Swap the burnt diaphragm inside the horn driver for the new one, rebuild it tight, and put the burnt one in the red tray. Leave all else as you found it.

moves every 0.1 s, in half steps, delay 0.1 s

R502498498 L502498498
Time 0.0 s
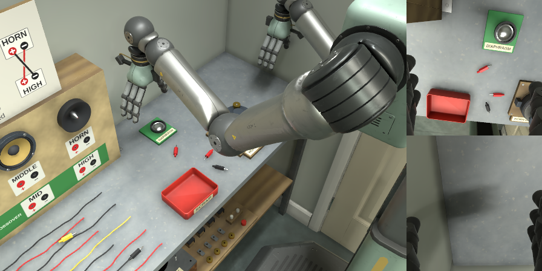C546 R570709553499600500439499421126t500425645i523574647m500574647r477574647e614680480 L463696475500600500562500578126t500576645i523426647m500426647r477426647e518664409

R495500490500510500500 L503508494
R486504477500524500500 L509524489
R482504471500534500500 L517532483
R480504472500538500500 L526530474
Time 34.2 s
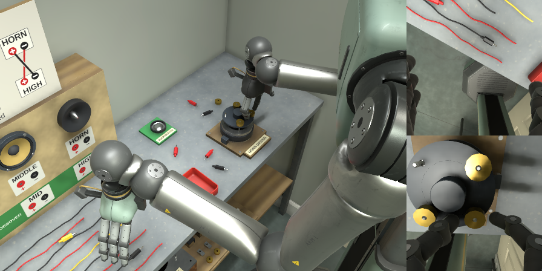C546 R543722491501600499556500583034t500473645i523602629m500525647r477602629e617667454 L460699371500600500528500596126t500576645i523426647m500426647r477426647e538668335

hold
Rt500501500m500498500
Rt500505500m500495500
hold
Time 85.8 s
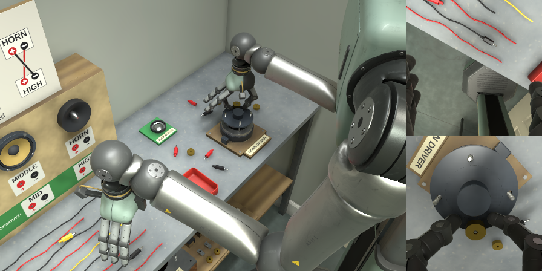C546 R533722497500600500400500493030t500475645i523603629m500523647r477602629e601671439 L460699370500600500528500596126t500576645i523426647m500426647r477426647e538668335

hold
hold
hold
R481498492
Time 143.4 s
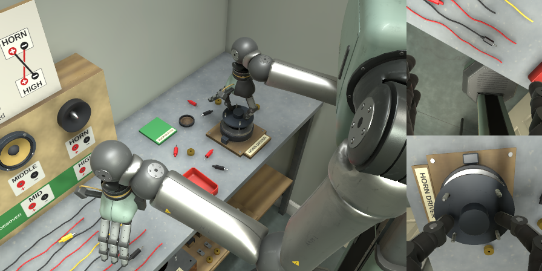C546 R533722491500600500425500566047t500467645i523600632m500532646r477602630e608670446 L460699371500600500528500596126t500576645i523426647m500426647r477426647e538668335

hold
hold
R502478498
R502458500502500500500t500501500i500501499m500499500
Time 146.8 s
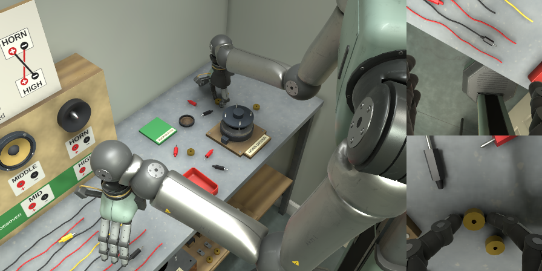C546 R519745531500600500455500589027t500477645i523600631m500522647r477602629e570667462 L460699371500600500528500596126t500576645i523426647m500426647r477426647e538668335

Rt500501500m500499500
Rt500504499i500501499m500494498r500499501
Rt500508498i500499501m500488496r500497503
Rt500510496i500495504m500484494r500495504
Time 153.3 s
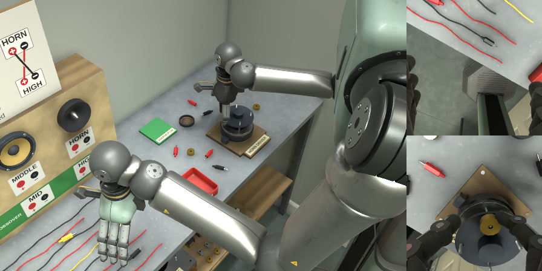C546 R523722486500600501493499600042t500475645i523599632m500535648r477599632e602670459 L459699371500600500527500596126t500576645i523426647m500426647r477426647e538668335

R504498566i500504496m500488498
R445498541m500497499r500504496
R425500494m500499500r500502498
R448496454
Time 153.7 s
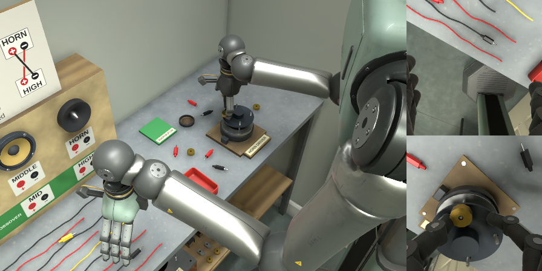C546 R521722494500600499493501600038t500467646i523599633m500522646r477602630e599670458 L461698370500600500528500596126t500576645i523426647m500426647r477426647e538668335

R502500434t500508499
R563498457t500503500i500504496
R581496503t500501500e559494489
R558502549
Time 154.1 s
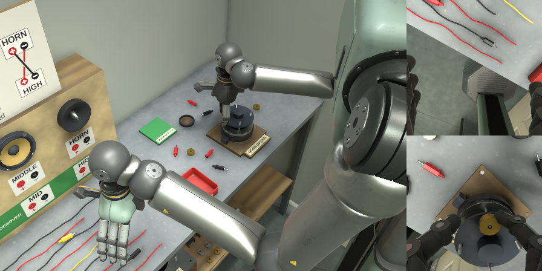C546 R526722487500600501493499600039t500475645i523598633m500532648r477603629e606669458 L460699371500600500527500596126t500576645i523426647m500426647r477426647e538668335

R500498566i500504496m500490498
R441500539m500497499
R423500494
R448498454
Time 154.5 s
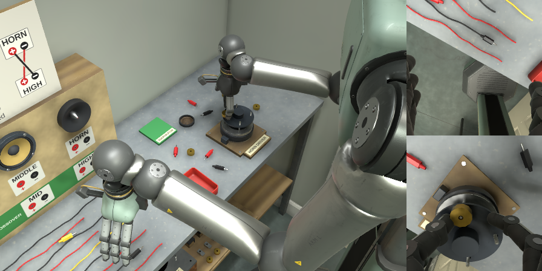C546 R519722493500600500493500600036t500469646i523598633m500523646r477603629e596670460 L460699370500600500528500596126t500576645i523426647m500426647r477426647e538668335

R506500433t500507499i500504496
R563496457m500501500
R579496505t500501500i500506494
R558502549m500491499
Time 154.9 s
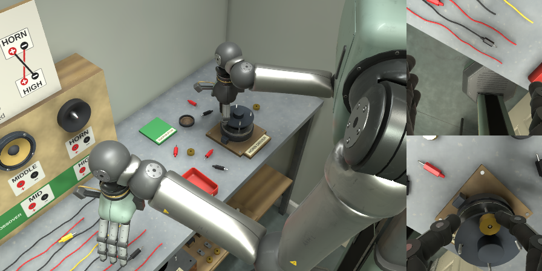C546 R523722486499600501493499600042t500475645i523598633m500535648r477603629e602670460 L459699371500600500527500596126t500576645i523426647m500426647r477426647e538668335

R502498566m500489498
R441500539i500504496m500496500
R423500494m500499500
R448496454t500508498i500504496m500501500
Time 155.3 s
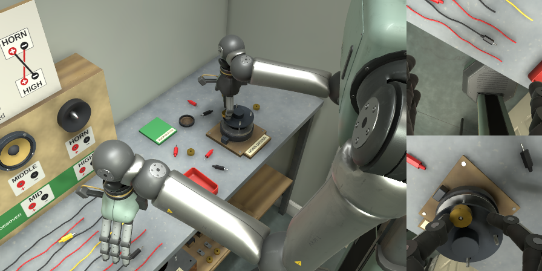C546 R519722494500600500493500600036t500468646i523599633m500523647r477603629e596670460 L460699370500600500528500596126t500576645i523426647m500426647r477426647e538668335

R506500433t500508498i500504496
R565498456t500503499
R579496503t500501500
R554500548i500504496m500490498e514500495
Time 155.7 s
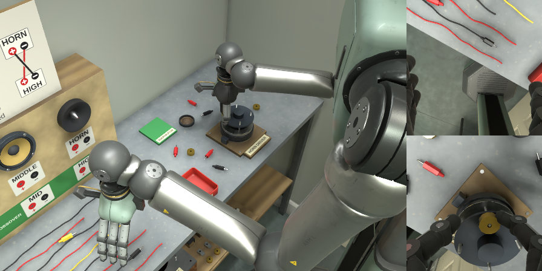C546 R523722486499600501493499600042t500475645i523599633m500535648r477603629e602670460 L459699371500600500527500596126t500576645i523426647m500426647r477426647e538668335

R498498566m500490498
R441500539m500497499
R423500494m500499500
R448498454t500508499i500504496
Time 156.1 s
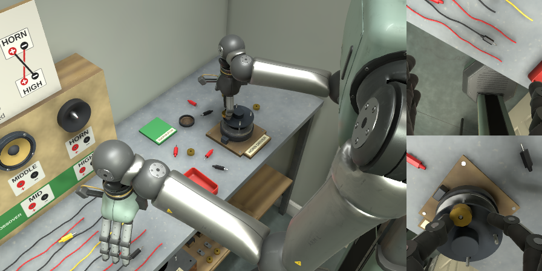C546 R521722494500600499493501600038t500467646i523598633m500523646r477603629e599670460 L461699370500600500528500596126t500576645i523426647m500426647r477426647e538668335

R506500433t500507499m500501501
R562498455t500503499
R581496503t500501500
R556500549i500504496m500491498
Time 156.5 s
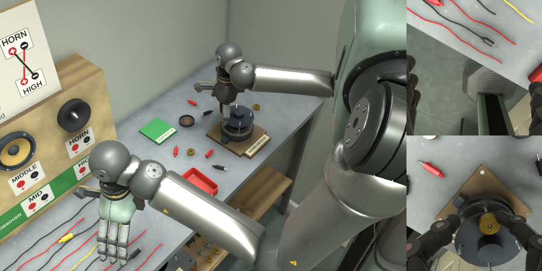C546 R526722487500600501493499600039t500475645i523598633m500532648r477603629e606669459 L460699371500600500527500596126t500576645i523426647m500426647r477426647e538669335

R500498566m500489498
R441500539m500497499
R425500492
R448496454i500504496
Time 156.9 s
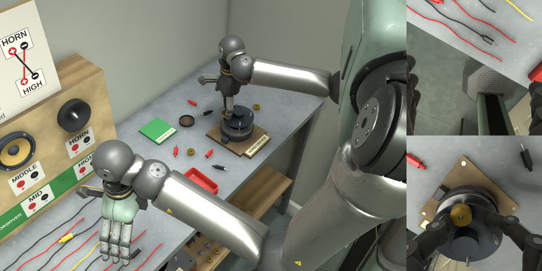C546 R521722494500600499493501600038t500467646i523598633m500523646r477603629e599670459 L461699370500600500528500596126t500576645i523426647m500426647r477426647e538668335

R504500433t500508498
R563498459t500503499e564494497
R579496503
R556502549i500504496
